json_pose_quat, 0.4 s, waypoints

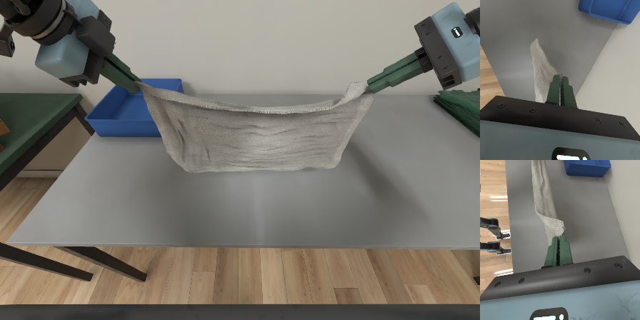R 535 -264 346, 28 61 -74, 94 0 35, 3. L 531 205 349, 45 -25 -85, 88 -4 48, 5. Base. Head 0 49. Camera 189 0 517, 66 0 -75, 0 -100 0
{"right": {"position": [0.535, -0.264, 0.346], "rotation": [0.108, -0.619, -0.698, -0.345], "gripper": 0.003}, "left": {"position": [0.531, 0.205, 0.349], "rotation": [0.255, 0.715, 0.645, 0.087], "gripper": 0.005}, "base": [0.000, 0.000, 0.000], "head": [-0.001, 0.848]}

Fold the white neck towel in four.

{"right": {"gripper": 0.001}, "left": {"rotation": [0.255, 0.715, 0.646, 0.086], "gripper": 0.000}, "head": [-0.001, 0.845]}
